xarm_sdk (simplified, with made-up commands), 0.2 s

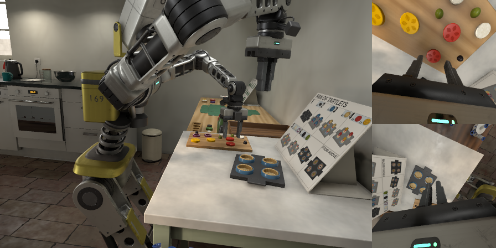R 420 -207 313, 0 0 -100, -89 -45 0, 12. L 427 176 61, 0 0 -100, 97 25 0, 54. Base. Camera 219 -833 362, 0 97 -25, 100 1 5
right.set_servo_cartesian([419.6, -206.9, 312.5, -179.8, -0.1, -63.3])
right.set_gripper_position(89)
left.set_servo_cartesian([426.9, 176.0, 61.1, -180.0, -0.1, 104.7])
left.set_gripper_position(418)
base.move(0.0, 0.0, 0.0)

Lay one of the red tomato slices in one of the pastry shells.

right.set_servo_cartesian([419.9, -206.8, 312.3, -179.8, -0.1, -63.3])
left.set_servo_cartesian([425.5, 176.3, 48.1, -180.0, -0.1, 104.7])
left.set_gripper_position(422)
base.move(0.1, 0.0, 0.0)
